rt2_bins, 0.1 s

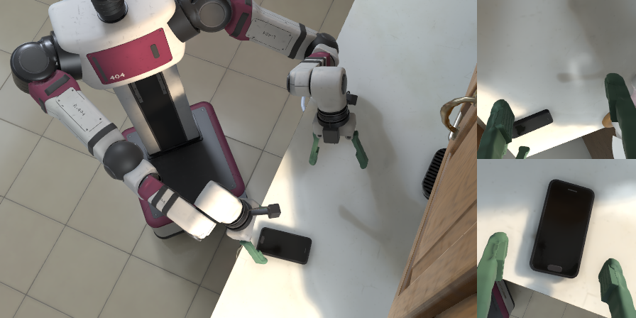R 578 145 44, 27 38 -88, 81 -59 -1, 100. L 491 357 107, 46 -4 -89, 52 82 23, 100. Camera 921 54 1355, -38 7 -92, 35 93 -8

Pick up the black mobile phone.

0 130 129 125 128 128 128 0 128 128 128 128 128 128 0
